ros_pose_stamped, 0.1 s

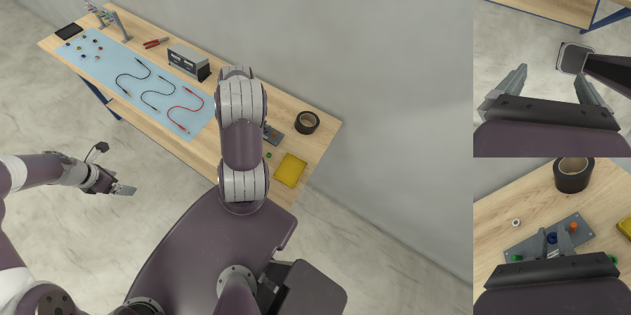R 197 -590 72, -26 -74 -62, -94 35 -2, 24. L 419 -3 232, -5 -24 -97, -100 -4 6, 94. Camera -21 -53 879, 26 -35 -90, -81 -59 0
right_pose: {position: {x: 0.1973, y: -0.5904, z: 0.0716}, orientation: {x: 0.512, y: -0.742, z: 0.254, w: 0.351}}
right_gripper: {position: 0.0239}
left_pose: {position: {x: 0.4193, y: -0.0035, z: 0.2323}, orientation: {x: 0.716, y: -0.687, z: 0.065, w: 0.104}}
left_gripper: {position: 0.0940}

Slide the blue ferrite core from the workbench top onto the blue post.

right_pose: {position: {x: 0.1954, y: -0.5959, z: 0.0724}, orientation: {x: 0.512, y: -0.742, z: 0.254, w: 0.351}}
right_gripper: {position: 0.0000}
left_pose: {position: {x: 0.4195, y: -0.0036, z: 0.2321}, orientation: {x: 0.716, y: -0.687, z: 0.065, w: 0.104}}
